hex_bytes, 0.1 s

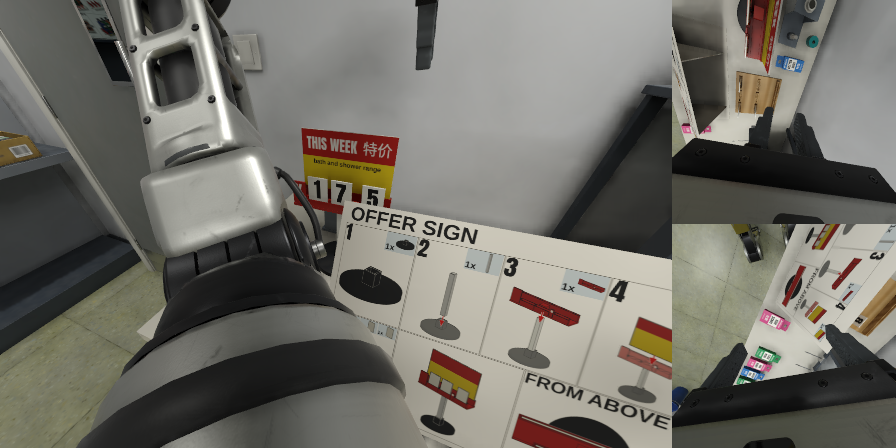R 339 79 43, 0 100 0, -33 0 94, 110. L 135 -2 438, 19 96 20, 33 -25 91, 30. Base. Head 71 36. Camera 433, 0 58 81, 100 0 0

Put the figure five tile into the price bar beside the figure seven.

done
